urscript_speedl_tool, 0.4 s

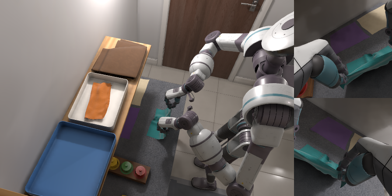R 212 1389 926, 1 100 -8, -97 3 24, 0, tips 22 49 153, 33 64 155, 6 61 154. L 167 1389 750, 4 100 7, 97 -3 -23, 0, tips 19 -48 153, 29 -63 155, 5 -62 154. Base. Camera 1522, 3 82 58, 100 -4 0

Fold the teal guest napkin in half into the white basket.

speedl(in_tool([-0.004, -0.077, 0.067, 0.08, 0.01, 0.01]), a=5) # right
rq_move(255) # right
set_thumb([0.000, 0.000, 0.000]) # right
set_index([0.000, 0.000, 0.000]) # right
set_middle([0.000, 0.000, 0.000]) # right
speedl(in_tool([-0.004, 0.076, 0.067, -0.10, -0.01, -0.01]), a=5) # left
rq_move(255) # left
set_thumb([0.000, 0.000, 0.000]) # left
set_index([0.000, 0.000, 0.000]) # left
set_middle([0.000, 0.000, 0.000]) # left
set_base([0.000, 0.000, 0.000])
